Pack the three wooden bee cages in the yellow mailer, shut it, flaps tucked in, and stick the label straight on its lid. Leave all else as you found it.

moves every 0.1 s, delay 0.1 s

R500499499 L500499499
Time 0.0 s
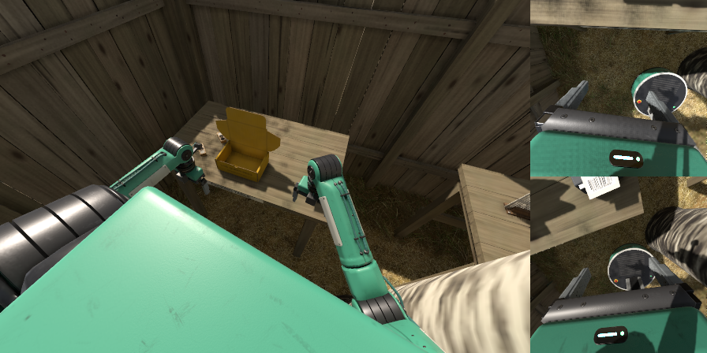C554 R537663332500600499586500449110e563643249 L424677365500600500586500449110e374622286

B501503500
B504510500
L500499499 B508519500
B511528500
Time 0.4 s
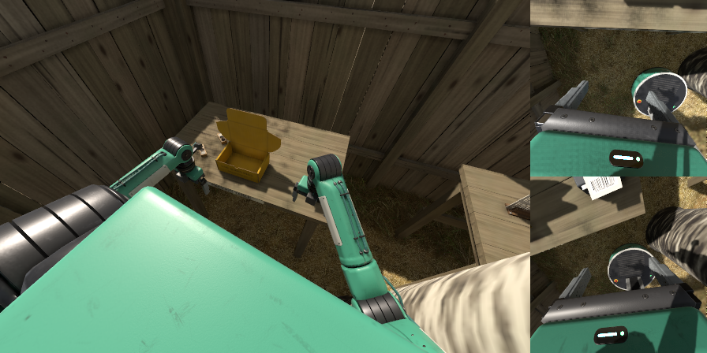C553 R537663333500600499586500449110e562643250 L424676366500600501586501450110e373622287

B515536500
B518544500
R500499499 B520550500
B522555500
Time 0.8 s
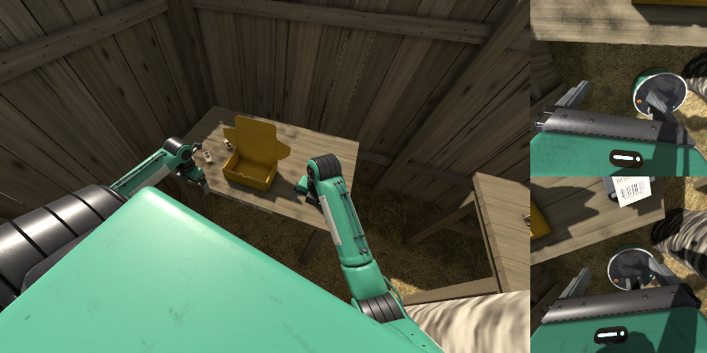C554 R537663332500600499586500449110e562642250 L424677366500600500586500450110e373622287

B524558500
B524560500
B524561500
B524560500
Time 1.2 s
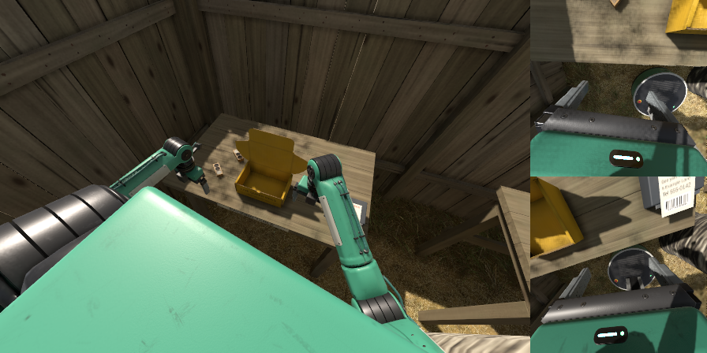C554 R537663332500600499586500449110e565642247 L424677365500600500586500450110e376622283

B523557500
L501498498 B522553500
B520547500
B516540500
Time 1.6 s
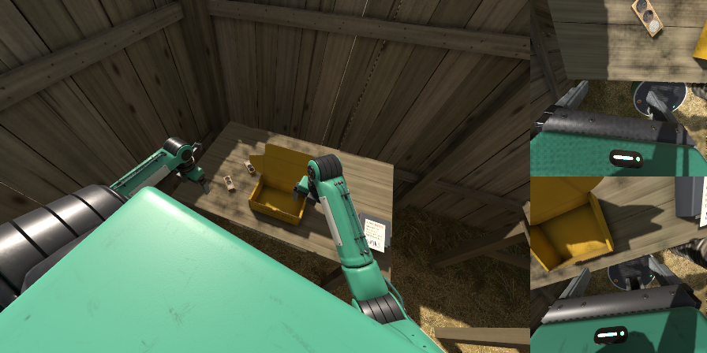C554 R538663331500600499586499449110e564643249 L425677365500600500586500450110e374622286

B513533500
B510525500
B506515500
hold
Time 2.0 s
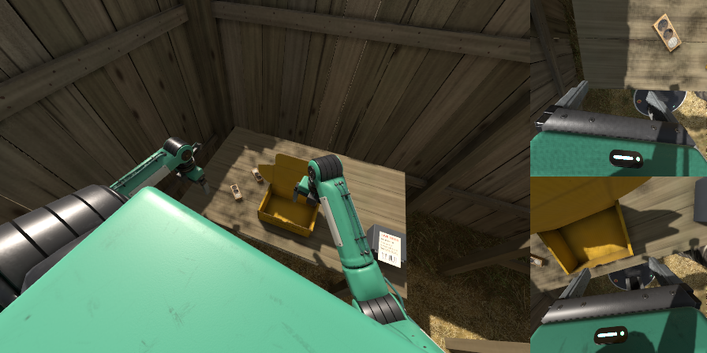C554 R538663331500600499586499449110e564643248 L425677364500600500586500450110e374622285

hold
hold
hold
hold
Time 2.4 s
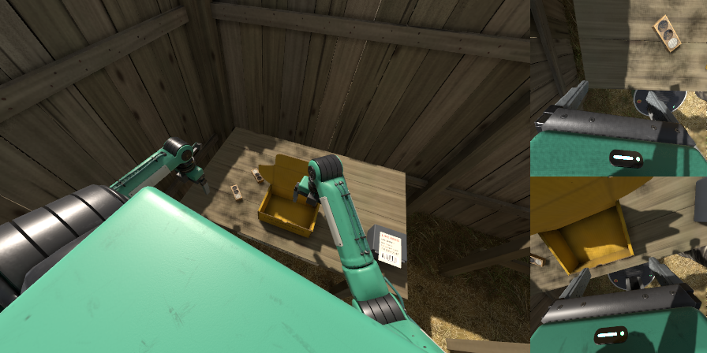C553 R537663332500600499586500449110e562643250 L424676365500600501586500450110e373622287

hold
hold
hold
hold
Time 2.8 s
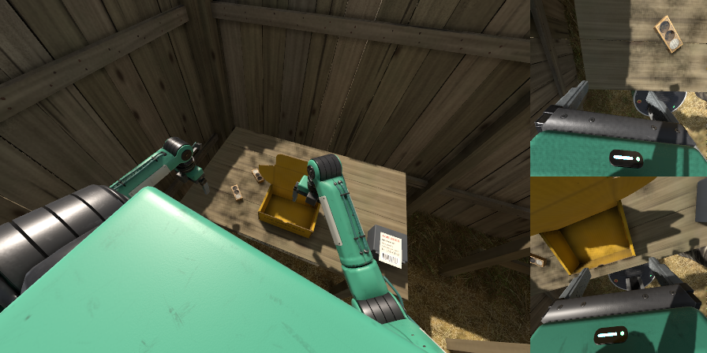C554 R537663332500600499586500449110e563642249 L424677365500600500586500450110e374622286

hold
R500499499
Re509498505 L500498499
R500498499e520498508 Le499504502
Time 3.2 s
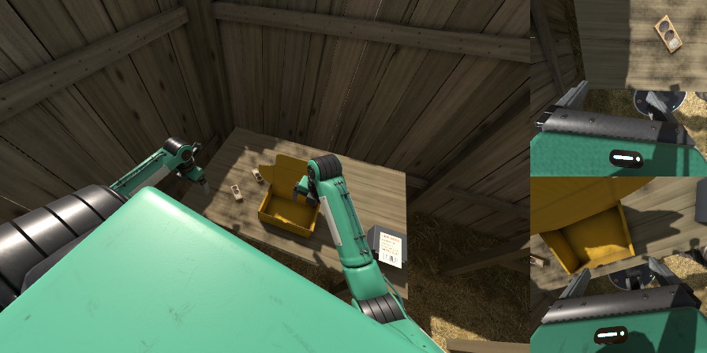C554 R537663332500600499586500449110e565642250 L424676365500600500586500450110e374622286

Re525499511 Le498508503
Re526500513 Le498510504
Re527501514 Le497512504
Re526501515 Le497514505
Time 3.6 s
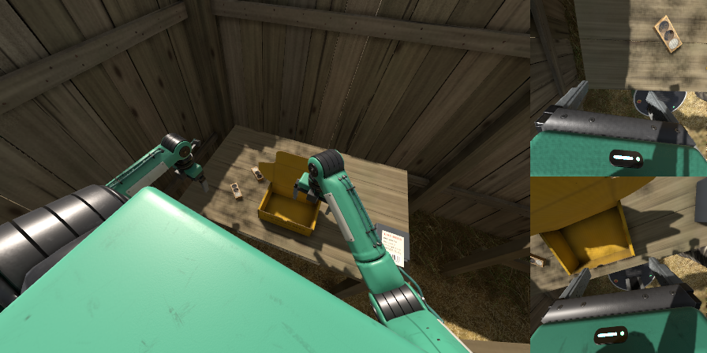C554 R537658332500600499586500449110e573637254 L424672365500600500586500450110e373620287

R500499498e523501515 Le498514505
Re519500513 Le498513505
Re516500512 Le498512505
Re512501510 L500499499e499511505
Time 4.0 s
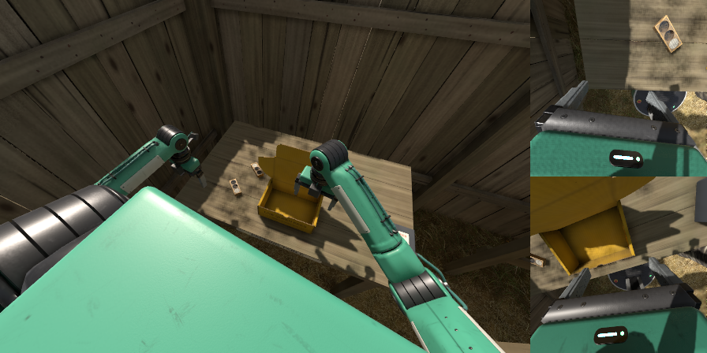C554 R537649332500600499586500449110e585629261 L424662365500600501586500450110e371618289

R500500498e508501508 L500500499e500509504
Re505500505 Le500505503
hold
hold
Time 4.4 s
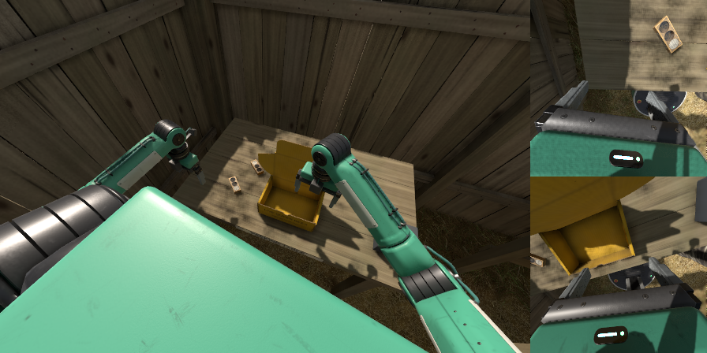C554 R537646332500600499586500449110e588626262 L424659365500600500586500450110e370617289

hold
hold
R504498501501495501460e510493503 L508501501500504500493
R508496502501490502460e521484505 L517503503500508500500
R513495504502484503460e531476505 L528506505500513500500
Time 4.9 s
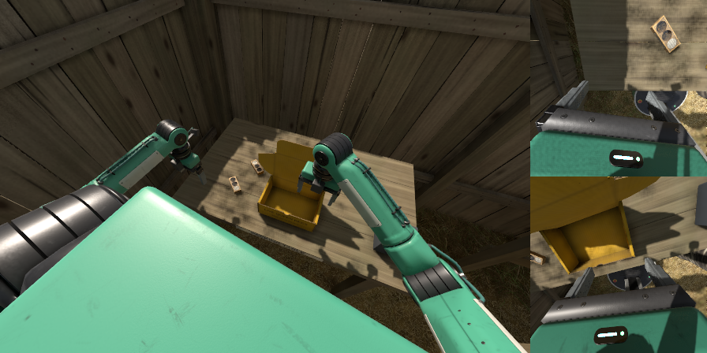C554 R539645333499600500589501455074e593623263 L428660366500600500583500444103e372618292

R516493506503478504460e537469505 L537509508500517500500
R518492507504475504468e540463504 L543510510500520500500
R520491507504473504500e535465501 L547511510500522500500
R520491507504473505500e525477497 L548512510500523500500
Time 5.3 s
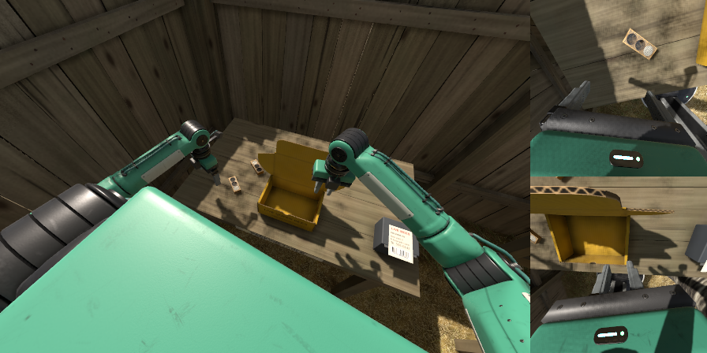C554 R546642336492600504599508491030e609608264 L446665370499600500563500422103e380620305

R519490508505473505500 L547513510500522499500
R519491508507473504500 L539516508501518499500
R520491508507473503500 L530520505501513499500
R520491507507473503500 L516520502500507499500
